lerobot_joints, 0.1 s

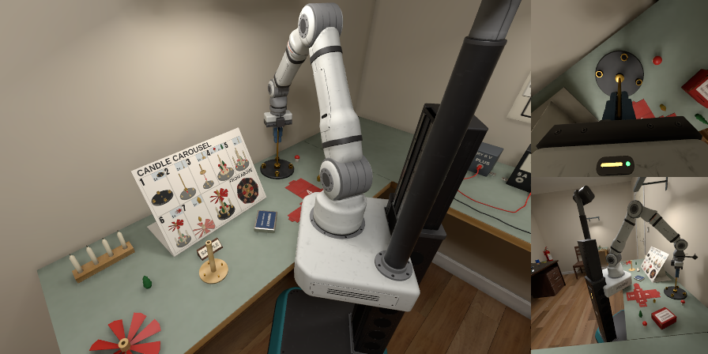R joints 60 27 110 0 43 5, 307 -427 159, 0 0 -100, -90 -43 0, 7. Torso joints 519. Base. Camera 156 649 725, 15 -80 -58, -98 -18 -1
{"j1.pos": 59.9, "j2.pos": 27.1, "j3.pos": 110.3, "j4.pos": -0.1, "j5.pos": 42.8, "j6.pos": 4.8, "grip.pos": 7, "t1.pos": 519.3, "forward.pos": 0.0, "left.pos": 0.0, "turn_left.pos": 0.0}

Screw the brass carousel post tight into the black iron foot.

{"j1.pos": 59.9, "j2.pos": 27.4, "j3.pos": 110.3, "j4.pos": 0.0, "j5.pos": 42.4, "j6.pos": 33.7, "grip.pos": 0, "t1.pos": 519.1, "forward.pos": 0.2, "left.pos": 0.0, "turn_left.pos": 0.0}
